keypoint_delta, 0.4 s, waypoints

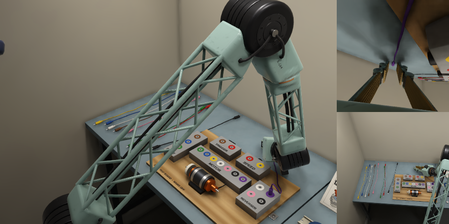R 381 870 1072, 10 55 83, -99 0 12, 31. Camera 897, -2 55 84, 100 4 0

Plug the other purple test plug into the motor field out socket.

R500501501470501503530500495
